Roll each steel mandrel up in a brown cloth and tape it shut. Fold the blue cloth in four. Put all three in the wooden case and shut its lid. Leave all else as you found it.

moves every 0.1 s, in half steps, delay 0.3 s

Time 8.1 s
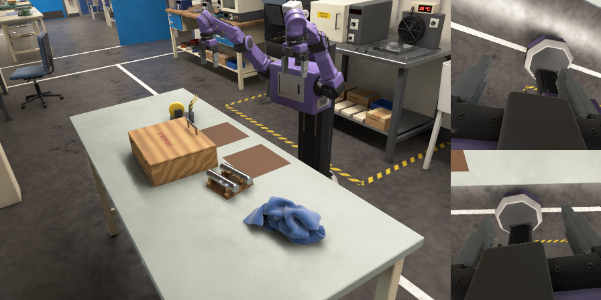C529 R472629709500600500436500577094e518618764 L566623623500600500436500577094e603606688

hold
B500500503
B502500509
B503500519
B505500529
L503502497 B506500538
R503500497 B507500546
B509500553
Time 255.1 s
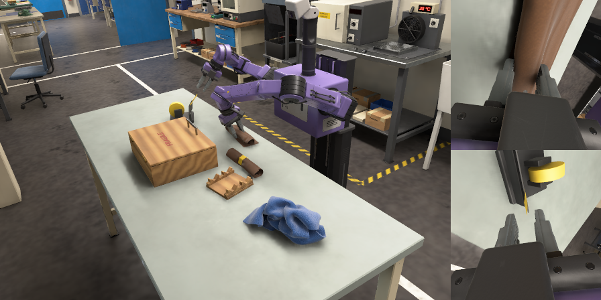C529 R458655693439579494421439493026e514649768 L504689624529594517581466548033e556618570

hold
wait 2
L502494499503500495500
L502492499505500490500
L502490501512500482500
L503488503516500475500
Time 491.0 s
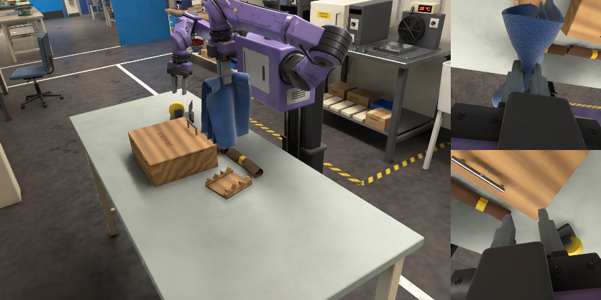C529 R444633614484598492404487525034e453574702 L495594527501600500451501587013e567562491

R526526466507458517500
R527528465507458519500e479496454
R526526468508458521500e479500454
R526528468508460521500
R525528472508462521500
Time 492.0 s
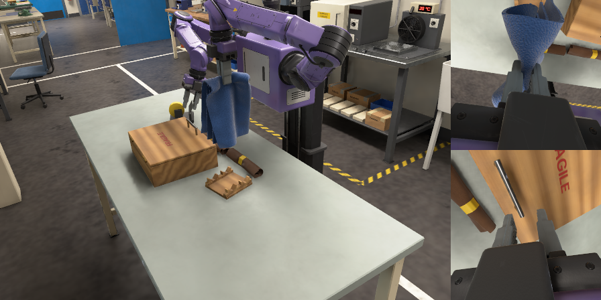C529 R454644600464593488414462467031e445571682 L495594527501600500451501587013e567562491

R510530491500494521500
R509532495498500521500e494498441
R505530496497504520500
R504524499496506516500
R502516499
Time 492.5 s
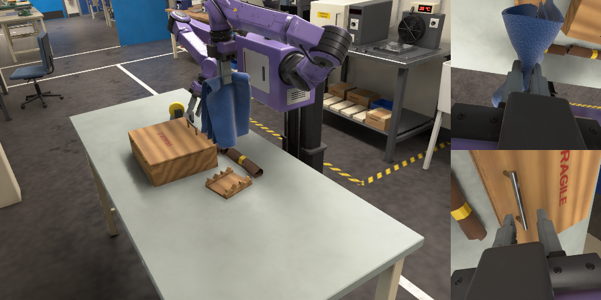C529 R457651597451586486424450458031e444569670 L495594527501600500451501587013e567562491

hold
hold
hold
hold
hold
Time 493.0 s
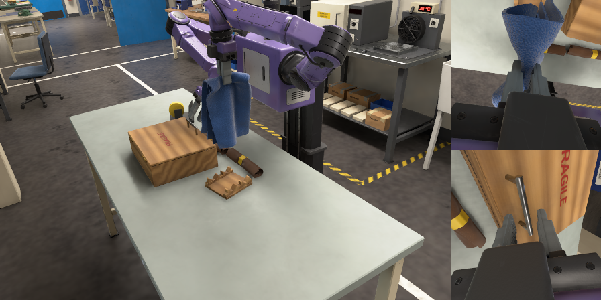C529 R457654597445582486427444461031e443569664 L495594527501600500451500587013e567562491

hold
hold
hold
hold
hold
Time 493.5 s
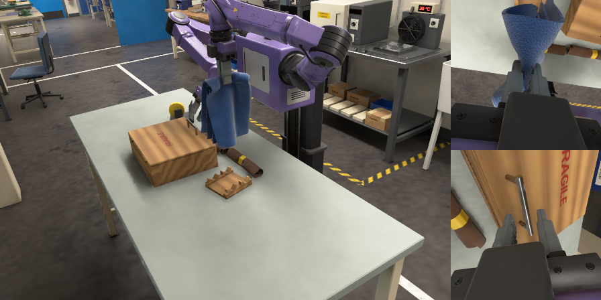C529 R457654597445582486427444461031e443569664 L495594527501600500451500587013e567562491

hold
R491510498499500504500
R484522494496502509497
R477530494494502514500
R475534493492500515500
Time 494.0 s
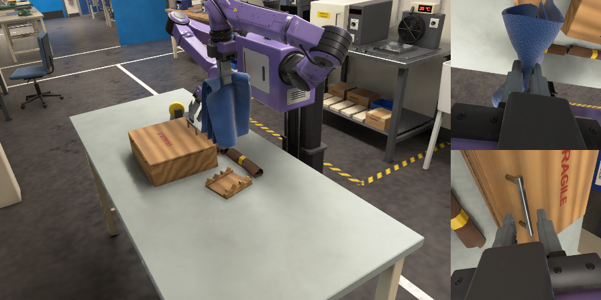C529 R457654597445582486427444461031e443569664 L495594527501600500451501587013e567562491

R476530494492500515500
R479524493494500514500e492522479
R487514498495500510500e496516487
R494508500497500505497e496510495
hold
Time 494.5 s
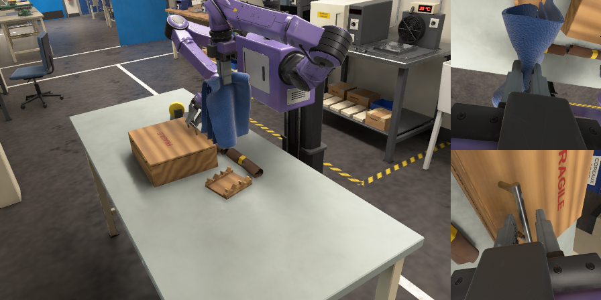C529 R452661595436575483433435465028e442573658 L495594527501600500451501587013e567562491

R500500500500500500489
hold
R499500498
hold
hold
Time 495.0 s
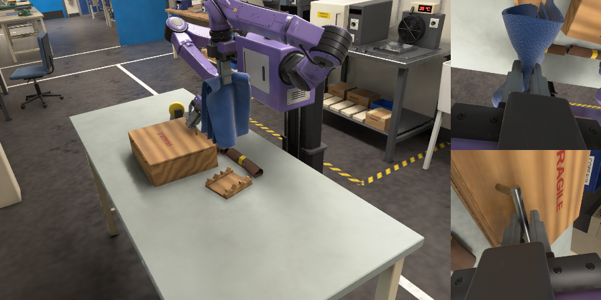C529 R451662595435574482434433465014e441574658 L495594527501600500451501587013e567562491

R498496501
R498490499499498502500
R496484499
R495478497497498503500
R493474496
R493470496497498503500
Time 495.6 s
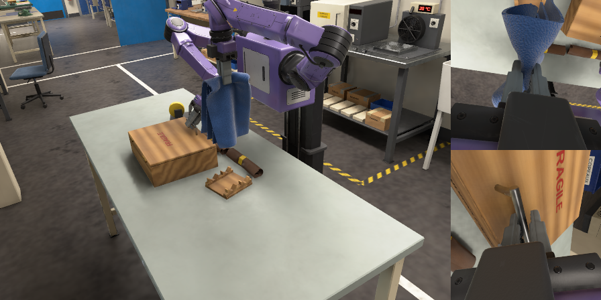C529 R451661595435573481434433465015e442574658 L495594527501600500451500587013e567562491

R490464495497498503500
R488460493495496504500
R485452490493496504500e507486538
R480448487493496506500e507488538
R477444486493496506500e507488540
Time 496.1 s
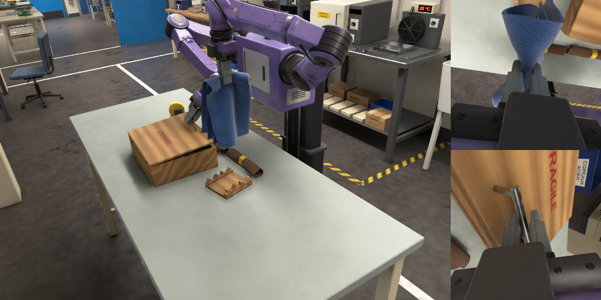C529 R450655594434572479436431466015e443570662 L495594527501600500451501587013e567562491

R475442486495496504500
R473440485494496502500
R470442484494496502500
R468442482494496502500
R465446481496496501500
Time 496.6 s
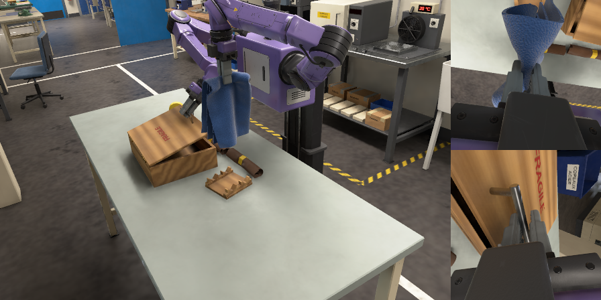C529 R446644592433569474438428467015e445567671 L495594527501600500451501587013e567562491

R465450481496496501500e505502534
R465456481496496501500
R468462482496496501500
R473468485496496501500
R480478489
